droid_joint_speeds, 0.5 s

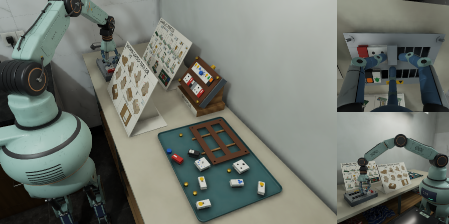R joints 33 57 66 9 53 -17, 545 -335 67, 5 6 -100, 93 -36 3, 32, tips 0 -25 146, 21 12 146, -21 11 146. Torso joints 317. Base. Camera -855 -244 792, 73 -25 -64, -32 -95 0

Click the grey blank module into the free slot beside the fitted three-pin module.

[-0.04, -0.07, 0.00, -0.08, 0.06, 0.45, 0.76, 0.000, 0.002, 0.000, -0.003, -0.001, -0.001, 0.003, 0.000, 0.000, 0.000, 0.000, 0.000, 0.000]
